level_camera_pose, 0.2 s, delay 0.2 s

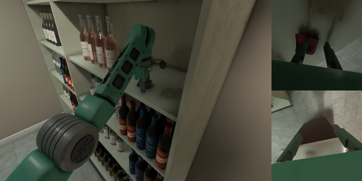R 260 633 -190, 0 100 0, 70 0 -72, 104. L 46 319 552, 11 96 25, -37 27 -89, 48. Base. Head 46 32. Camera 1600, 0 52 85, 100 0 0
R565658203500600500570500428104 L512580388511596525463527411048 B500500500 E500500

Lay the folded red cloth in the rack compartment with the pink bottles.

R565658202500600500570500428104 L511574387513594532463534413048
